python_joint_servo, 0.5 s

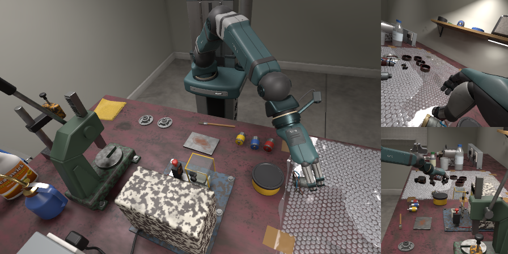R joints -40 40 66 23 30, 631 515 968, 4 42 -90, 95 27 17, 42, tips 15 18 124, 21 75 125, 4 75 125. Torso joints 469. Camera 1002 410 1452, -62 -37 -69, -40 91 -12
arm.servo_j([-0.695, 0.695, 1.144, 0.398, 0.519])
arm.gripper.move(0.042)
arm.move_thumb(0.015, 0.018, 0.124)
arm.move_index(0.021, 0.075, 0.125)
arm.move_middle(0.004, 0.075, 0.125)
torso.move(0.469)

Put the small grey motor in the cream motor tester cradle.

arm.servo_j([-0.706, 0.670, 1.231, 0.334, 0.522])
arm.gripper.move(0.040)
arm.move_thumb(0.015, 0.019, 0.124)
arm.move_index(0.021, 0.074, 0.125)
arm.move_middle(0.004, 0.074, 0.125)
